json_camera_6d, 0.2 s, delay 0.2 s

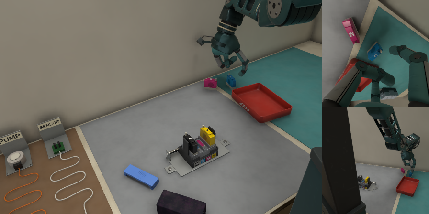R 248 -131 950, 29 71 65, 85 -50 17, 60, tips 0 30 106, 37 21 153, -37 21 153. Base. Camera 541, -7 -80 -59
{"arm": {"position": [0.248, -0.131, 0.950], "rotation": [-0.441, -0.500, 0.745, 0.849, -0.501, 0.167], "gripper": 0.060, "thumb": [0.000, 0.030, 0.106], "index": [0.037, 0.021, 0.153], "middle": [-0.037, 0.021, 0.153]}, "base": [0.000, 0.000, 0.000]}

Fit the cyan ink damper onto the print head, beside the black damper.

{"arm": {"position": [0.245, -0.122, 0.954], "rotation": [-0.345, -0.608, 0.716, 0.900, -0.431, 0.067], "gripper": 0.060, "thumb": [0.000, 0.030, 0.106], "index": [0.037, 0.022, 0.154], "middle": [-0.037, 0.021, 0.153]}, "base": [0.000, 0.000, 0.000]}
